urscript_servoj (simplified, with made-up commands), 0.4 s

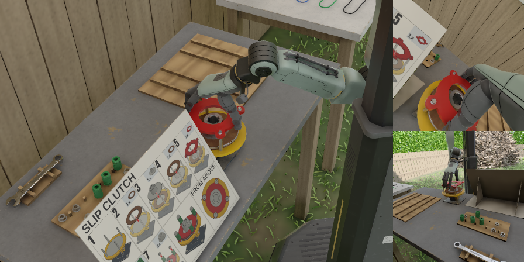R joints -93 -5 126 -22 -88 30, 119 437 144, 2 4 -100, 54 84 5, 115, tips 19 -17 145, 28 134 145, 6 134 147, -16 129 143. Torso joints 736. Base. Camera -979 540 1149, 72 -3 -69, -11 -99 -6
servoj([-1.6231, -0.0853, 2.2071, -0.3816, -1.5304, 0.5288])
rq_move(0)
set_thumb([0.019, -0.017, 0.145])
set_index([0.028, 0.134, 0.145])
set_middle([0.006, 0.134, 0.147])
set_ring([-0.016, 0.129, 0.143])
set_torso([0.736])
set_base([0.000, 0.000, 0.0000])

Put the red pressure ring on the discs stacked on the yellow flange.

servoj([-1.6252, -0.0872, 2.2175, -0.3840, -1.5381, 0.5277])
set_thumb([0.018, 0.011, 0.148])
set_index([0.025, 0.096, 0.152])
set_middle([0.008, 0.114, 0.149])
set_ring([-0.016, 0.127, 0.144])
set_base([0.000, 0.000, -0.0002])
